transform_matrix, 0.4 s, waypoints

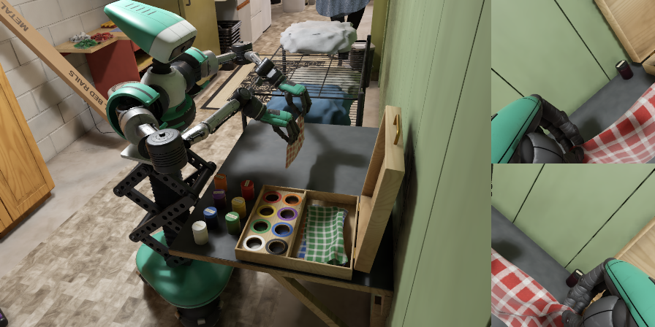R 526 -57 197, 26 8 -96, 95 16 27, 0, tips 16 43 123, 21 57 125, 4 57 125, -12 53 122, -28 54 109. L 533 141 197, 26 -9 -96, -94 18 -27, 0, tips 15 -43 122, 21 -56 125, 4 -57 124, -13 -53 122, -28 -55 109. Base. Camera 750 -1154 837, -28 79 -55, 96 28 -8
right matrix: -0.177 0.949 0.262 0.526 0.984 0.161 0.081 -0.057 0.035 0.272 -0.962 0.197; gripper: 0.000; thumb: 0.016 0.043 0.123; index: 0.021 0.057 0.125; middle: 0.004 0.057 0.125; ring: -0.012 0.053 0.122; little: -0.028 0.054 0.109
left matrix: -0.198 -0.945 0.261 0.533 -0.980 0.182 -0.086 0.141 0.034 -0.272 -0.962 0.197; gripper: 0.000; thumb: 0.015 -0.043 0.122; index: 0.021 -0.056 0.125; middle: 0.004 -0.057 0.124; ring: -0.013 -0.053 0.122; little: -0.028 -0.055 0.109
base: 0.000 0.000 0.000

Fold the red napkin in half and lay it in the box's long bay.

right matrix: -0.177 0.949 0.262 0.526 0.984 0.161 0.082 -0.057 0.036 0.272 -0.962 0.197; thumb: 0.016 0.047 0.121; index: 0.020 0.054 0.124; middle: 0.005 0.055 0.124
left matrix: -0.198 -0.945 0.260 0.533 -0.980 0.182 -0.085 0.140 0.033 -0.272 -0.962 0.197; thumb: 0.016 -0.045 0.121; index: 0.020 -0.054 0.124; ring: -0.013 -0.054 0.122
base: 0.022 -0.094 0.001
